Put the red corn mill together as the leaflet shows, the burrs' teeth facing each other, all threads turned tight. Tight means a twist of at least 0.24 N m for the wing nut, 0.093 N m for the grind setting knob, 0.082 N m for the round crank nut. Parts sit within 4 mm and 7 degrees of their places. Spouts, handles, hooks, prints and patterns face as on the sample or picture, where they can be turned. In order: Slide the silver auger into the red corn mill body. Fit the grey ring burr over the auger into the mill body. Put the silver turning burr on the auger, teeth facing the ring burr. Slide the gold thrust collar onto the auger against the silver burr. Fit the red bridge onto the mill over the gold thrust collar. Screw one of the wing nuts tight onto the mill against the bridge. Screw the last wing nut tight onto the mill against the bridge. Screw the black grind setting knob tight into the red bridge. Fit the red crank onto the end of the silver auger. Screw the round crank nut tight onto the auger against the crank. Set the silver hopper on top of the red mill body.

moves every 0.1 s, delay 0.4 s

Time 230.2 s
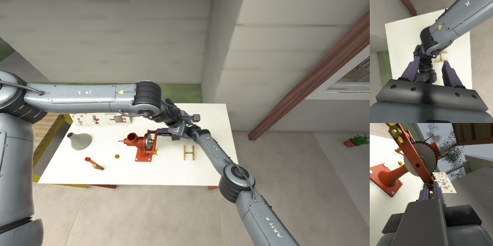C558 R461663333400500501500407535013e543616261 L506633319541590515474527408057e407553293

R499500500497500500533 L500500500500500500503
hold
hold
hold
hold
R499498501
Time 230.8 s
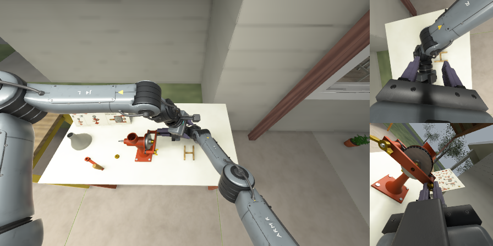C558 R461663333400501500500415553013e543616261 L506633319541590515474527408057e407553293

hold
hold
hold
hold
hold
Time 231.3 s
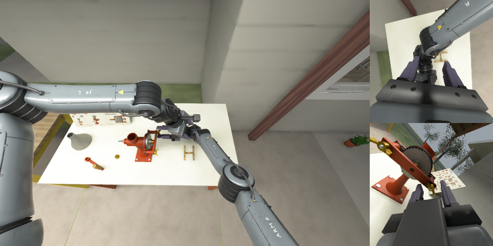C558 R460663333400501500500416555046e543616261 L506633319541590515474527408060e407553293

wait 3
R500500500
R501500500
R504500500501500500500
R511500500502500500500
R518500499 L500500500
R524500495501500500500
R527500490
R524500480
R518499469
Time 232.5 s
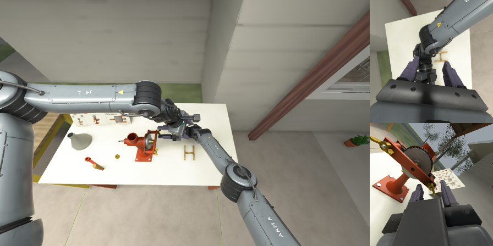C558 R462663333400501500500415553046e546616261 L506633319541590515474527408060e407553293

R510498458500500500500
R503498451
R499498448e539511473
R498498449e534509474
R499498455 L500504502499499501500
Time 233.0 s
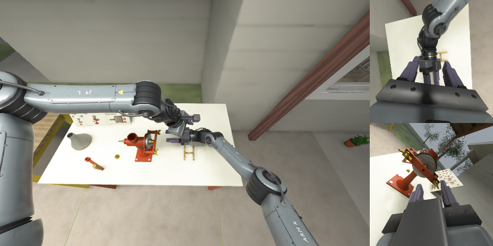C558 R475663324400501501500415553046e571621257 L506633319541590515474527408060e407553293

R499498462 L500510505498497501500
R499498473 L501518509497493502500
R499499483 L501526513497490503500e515508507
R500500493 L501533517496488503500e519512508
R500500498 L500537519495486504500
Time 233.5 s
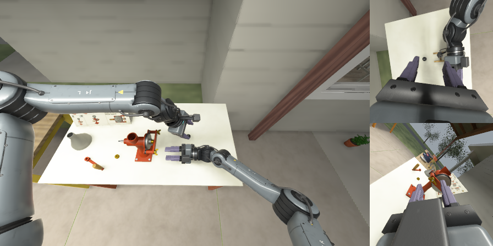C558 R476662298400501501500415553046e592627242 L506633319540590515474527407060e407553294

L500539519494485504500
L501539519495485504500
L500540519495485504500
L501540519495485504500
L501539519495485504500
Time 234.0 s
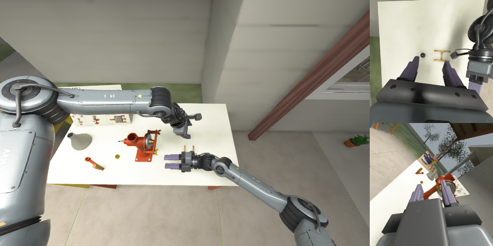C558 R475662290400501501500415553046e596628238 L506649327533593515491518402060e416559297

L501539518495485504500
L501539518494485504500
L500538518495485504500
L500534516496487503500
L501528514496489502500
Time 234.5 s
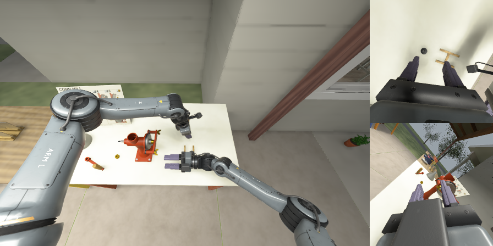C558 R475662290400501501500415553046e596628238 L506671337521597512519508402060e430572300

L501520510497492502500
L500512506499495502500
L499506504
hold
hold
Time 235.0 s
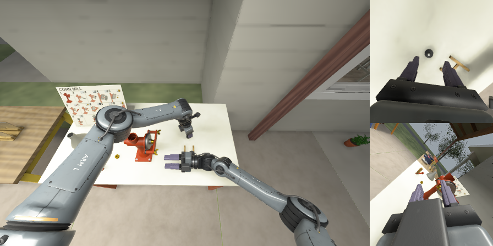C558 R475662290400501501500415553046e596628238 L507690346513599506543500410060e448587298

hold
hold
L500503500500500500477
L501507500
L501513500
R500500500 L502518501500500499500
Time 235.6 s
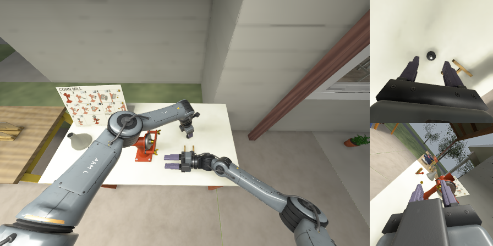C558 R475662290400501501500415553046e596628238 L507693348511599506547500412060e453590297

L502520501
L502520501
L502516501
L501512500
L501507501
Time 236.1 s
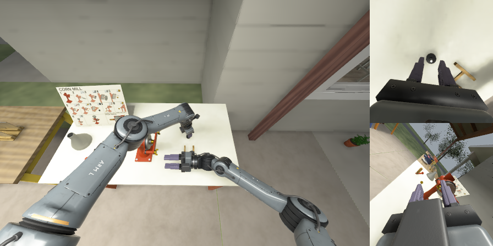C558 R475662290400501501500415553046e596628238 L507700348512599506547499412037e456594295

L501504501
L500501501
hold
hold
hold
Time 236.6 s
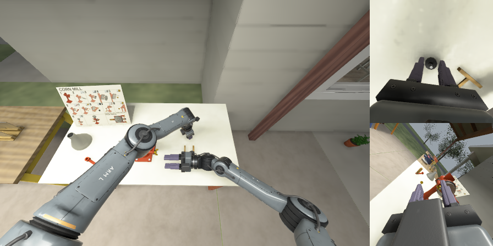C558 R475662290400501501500415553046e596628238 L508707348512599506547499412037e462600291

R501500501502500499509 L500500500500500500463
R502499503505501499500
R505498505508502500500 L500500500
R507498506511503500500
R509497507514503499500
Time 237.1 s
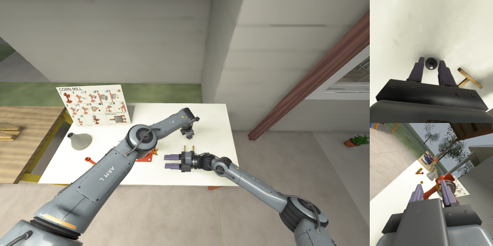C558 R475662290400501501500415553046e596628238 L508707349512599506547500412037e463600291

R509496509517503498500
R510496510518504498500
R510496510517504499500
R510496509517504499500
R510495509517504499500
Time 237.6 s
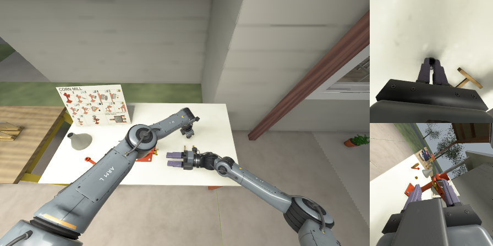C558 R479661293400502505500406534055e598627237 L508707349512599506547500412013e463600291

R510496509517504499500 L500498500
R510496509517504499500 L500494500
R510495510518504499500 L500487500
R510495510518504499500 L499480500500500499500
R510496510517504499500 L499474498499500496500
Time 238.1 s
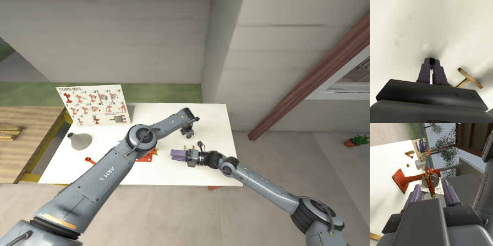C558 R484658298401501513499400501055e602624237 L508707348512599506547500412013e463600291

R510496510517503498500 L497471495498500493500
R510495509517503498500 L496473493497501489500
R510495509517504499500 L496475491496501486500
R510496509517504499500 L496477490495502485500
R510495509518504499500 L496477490496502484500
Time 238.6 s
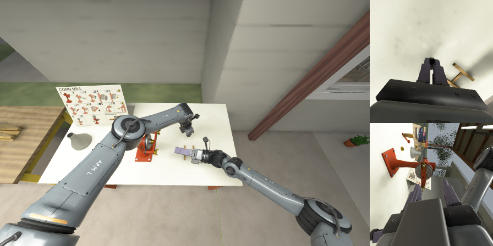C558 R490656304402498520496405469055e605622236 L508697348516599505547497412013e454594295

R511495510518504499500 L496477490496501483500
R510495509517504499500 L495478489495501483500
R510495508517504499500 L495478490496502484500
R510495509517504499500 L495478490496502484500
R510495509517503499500 L495477490495501484500
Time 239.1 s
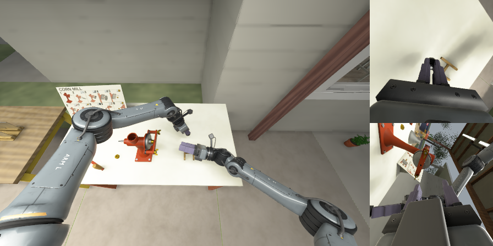C558 R496653309404493526490421439055e607621236 L506683343541591499542480411013e429588299

R510495509518503499500 L494477490496501484500
R510495509518504499500 L494477490496502483500
R510495509517504499500 L494477490496502483500
R511495509517504499500 L494476490496501484500
R510495508517504499500 L494475490496501484500
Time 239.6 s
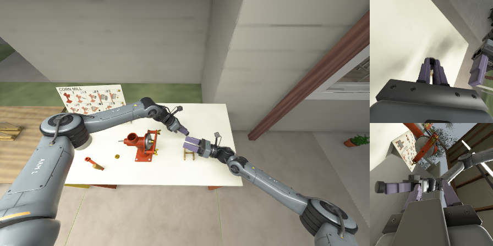C558 R501650314405486528484445418055e607620236 L503670337566574491531462413013e408589294

R509496507515503499500 L494476490495502484500
R507496506512503499500 L494477490495502484500
R505497505509502500500 L494476490496501483500
R503498503506501500500 L493476490496501484500
L493479491497502486500
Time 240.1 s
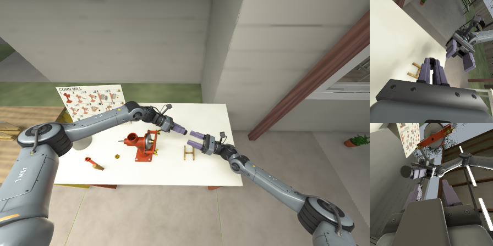C558 R507648318407478529476475406055e606621237 L499657331585550484514449415013e394593287

L494482494497501488500
L496487495498501491500
L498492496499501494500
L499496499
hold
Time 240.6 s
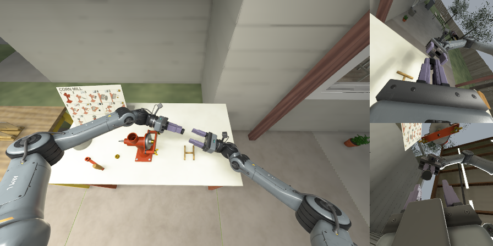C558 R509647320408475529474487404055e605621238 L496645327595523479496441419013e386597280

hold
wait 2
R498499501
R495499502
R490498503500500501500
R486497504
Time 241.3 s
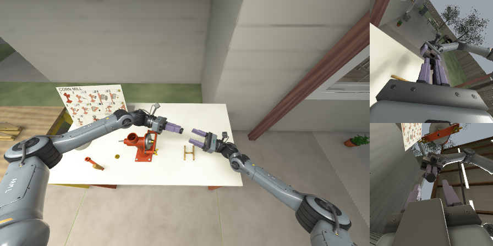C558 R509647320408475529474487404055e605621238 L495642325596515478491441420013e384599278

R482496506500500501500
R482495507
R483495506
R486496504
R489497503
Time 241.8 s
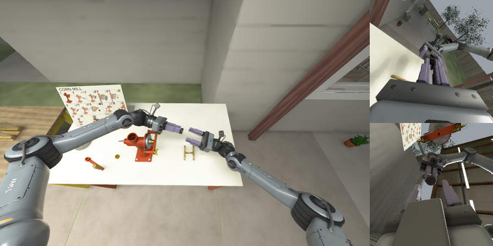C558 R504646322408474529474486404055e602622239 L495642325596515478491441420013e384599278

R493498502
R496499501
R498499501
hold
hold
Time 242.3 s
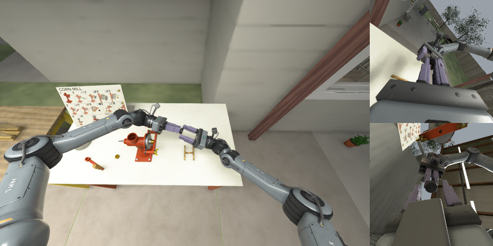C558 R496643324408474529474486404055e597622243 L495642325596515478491441420013e384599278

hold
R500500500500500500460
R500500500500500500460
R500500500500500500460
hold
hold
R500500500500500500460
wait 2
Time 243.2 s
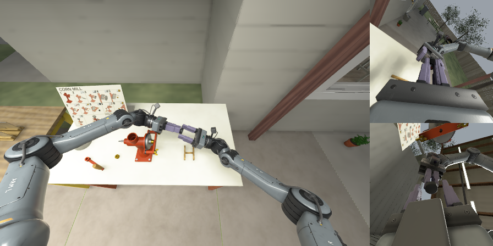C558 R495643325408474529474486404055e596622244 L495642325596515478491441420013e384599278

hold
hold
L500500500500500500523
hold
hold
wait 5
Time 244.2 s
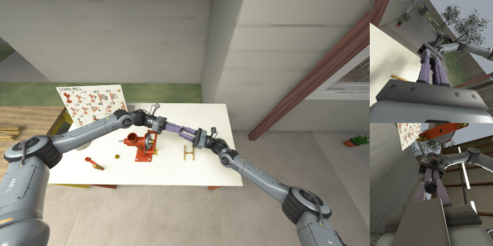C558 R495643325408474529474486404029e596622244 L495642325596515478491441420013e384599278

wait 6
L499500500
L496499501
L489498503
L481497505
R498502500501500500500 L475496505
R496504499502499499500 L473496506
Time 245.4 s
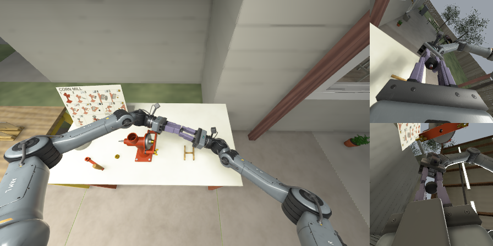C558 R495643325408474529474486404029e596622244 L494642325596515478491441420036e384599278

R492508497503497497500 L476496506
R488511496504495494500 L483497504
R483516494506494492500 L491498502
R479521493508492491500
R477524492509491490500
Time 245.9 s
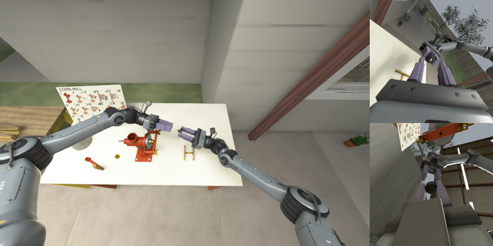C558 R494644324407475527475488404029e595623244 L483640328596515478491441420036e380596276

R476524492509491489500
R476522493508492489500
R476519494507493491500 L500500500
R477514495505495494500
R480509497503497496500
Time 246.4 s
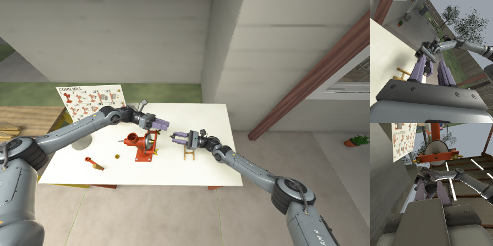C558 R483655321401487511488505401029e588620251 L479639329596515478491441420036e378595275

R485505498502498497500
R490502500
R494501500
hold
hold
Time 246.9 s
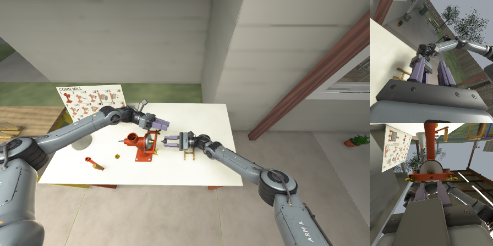C558 R471663318400499500499516401029e576617258 L479639329596515478491441420036e378595275

hold
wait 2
R498499500
R495499500
R491499500
R489500500
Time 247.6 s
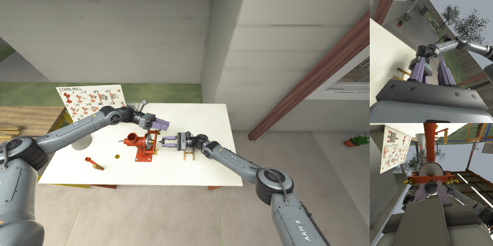C558 R469663318400500500500517401029e574617259 L479639329596515478491441420036e378595275

R490500500
R493500500
R496500500
R497499500
R498499500
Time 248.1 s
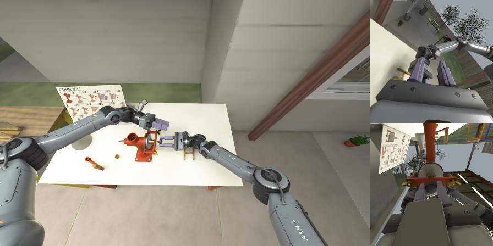C558 R465663318400500500500516401029e571617259 L479639329596515478491441420036e378595275

hold
hold
R500499500487500501500
R500499501472500501500
R500499501461500501500
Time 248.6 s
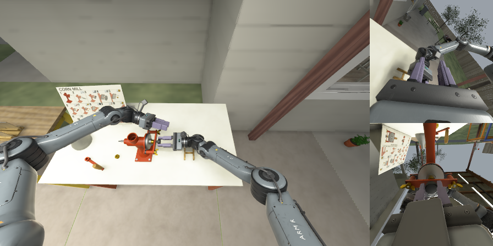C558 R464663318400500500500516401029e570618259 L479639329596515478491441420036e378595275

R499499501453500501500
R499499501449500501500
R499499501448500500500
R500499501448500500500
R500499501448500501500
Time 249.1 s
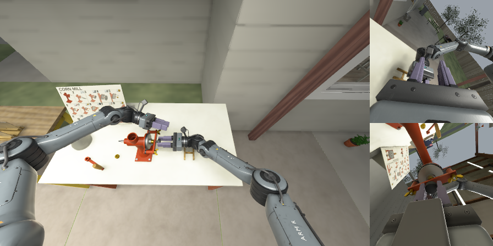C558 R464663318400500500500471404029e570619258 L479639329596515478491441420036e378595275

R499499501449500500500
R499499501449499500500
R500499501448499500500
R500500501448500500500
R500500501448500500500
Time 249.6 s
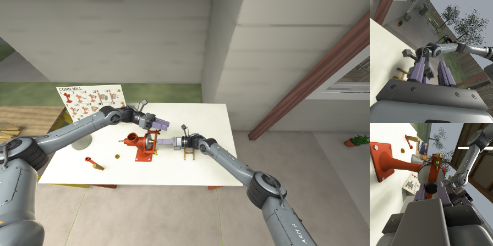C558 R463664318400500500500404472029e570623255 L479639329596515478491441420036e378595275

R500500501448499500500
R500500501449499500500
R500500501449499500500
R500500501448499500500
R500500500448499500500
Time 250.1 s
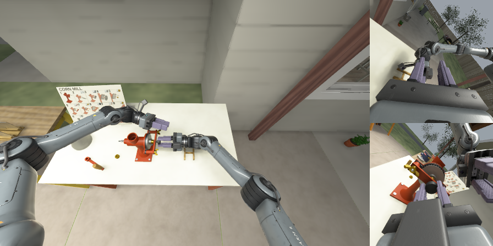C558 R463664318400500501501424565029e566626254 L479639329596515478491441420036e378595275

R500500500448498500500
R500500500448498501500
R500499500448498501500
R500499500449498501500
R500499500449498501500e487492507
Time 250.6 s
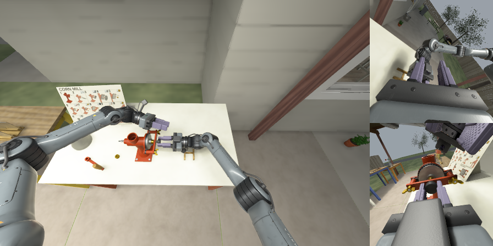C558 R463664318400500502502512599029e560628253 L479639329596515478491441420036e378595275

R500499499449498502500e492494505
R500499499448499502500e496495504
R500498500448499502500e498496503
R500498500448499502500e499497502
R500498500448500502500e498499501
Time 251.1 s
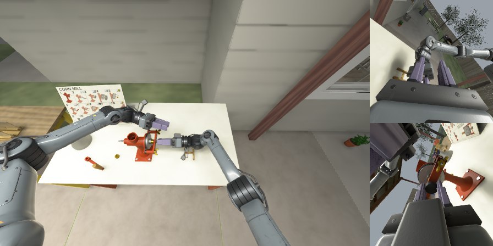C558 R463663318400501501501589545029e553627254 L479639329596515478491441420036e378595275

R500498500449500502500e499498501
R500498500448500502500e499498502
R500498500448500501500e497498502
R500498501450500501500e495496503
R500498501457500501500
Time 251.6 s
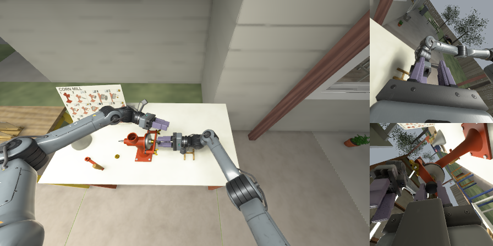C558 R463663318400501500501587450029e552626255 L479639329596515478491441420036e378595275

R500498501467500501500
R502498501482500501500
R503498501494500501500
R504498501
hold
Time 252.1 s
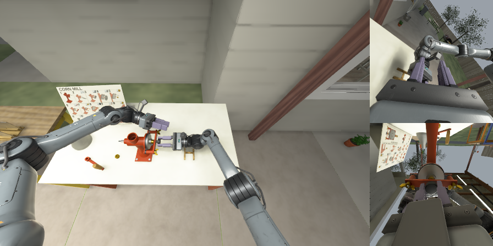C558 R463664318400501500500516401029e550624256 L479639329596515478491441420036e378595275

hold
R502499500501500501515
R501499500
hold
R501500500
hold
R500501500502500500500
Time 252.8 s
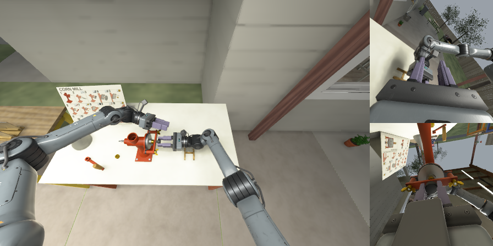C558 R463664318400500500500505400029e548622257 L479639329596515478491441420036e378595275

R500501499513500500500
R500500499526500500500
R500501500538500500500
R500501501547501499500
R500500500550501499500
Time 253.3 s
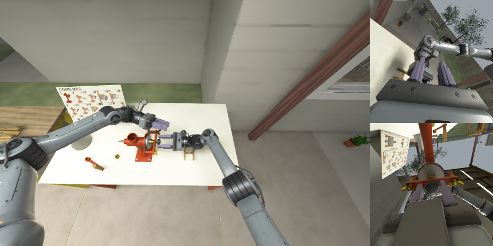C558 R463663318400500500500509400044e548622258 L479640329596515478491441420036e378595275

R501500499550500500500
R500500500551500500500
R500499501551501500500
R500500499551501500500
R500501499551500499500
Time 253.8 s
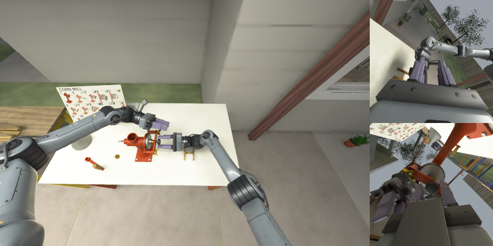C558 R463664318400500500500578437044e554626254 L479640329596515478491441420036e378595275

R500500501551500499500
R500499501551500500500
R500500500551501500500
R500500500550501500500
R501501500550500500500
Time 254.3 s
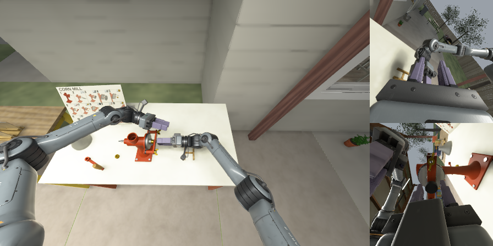C558 R463664318400500500500596529044e560627254 L479639329596515478491441420036e378595275

R500500500551500500500
R500500500551501500500
R500500500550501500500
R500500500551501499500
R500500501551501499500
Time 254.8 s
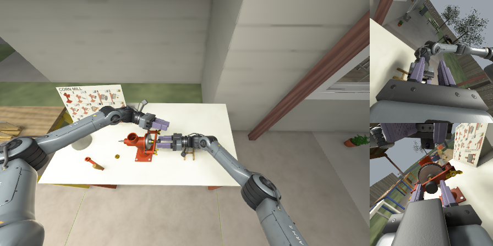C558 R463664318400500500500530595044e566626254 L479639329596515478491441420036e378595275

R500501500550500500500
R500501500551500500500
R500500500551500500500
R500500500550501500500e500491507
R500500500550501500500
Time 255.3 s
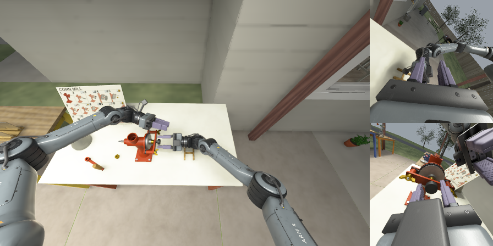C558 R463664318400500500500439579044e570623256 L479639329596515478491441420036e378595275

R500499500551500500500
R500500501551500500500
R500500500551500500500
R499500499550500500500
R500500500551501500500
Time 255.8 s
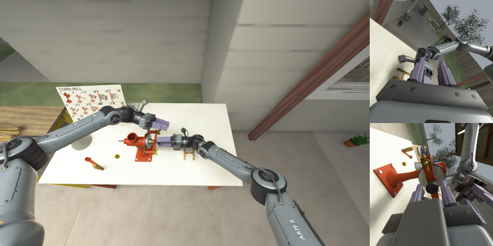C558 R463663318400500500500400494044e570618259 L479639329596515478491441420036e378595275

R500500500551500500500
R500500500549500500500
R499500500542500500500
R500500500532500500500
R500500500518500500500
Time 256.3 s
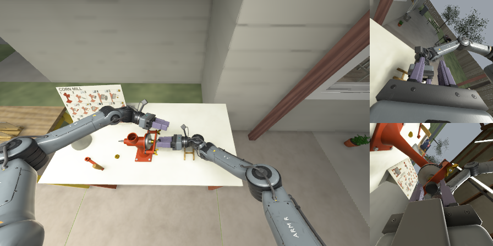C558 R463663318400500501500449414044e566616261 L479639329596515478491441420036e378595275

hold
hold
hold
R500500500500500500460
R500500500500500500460
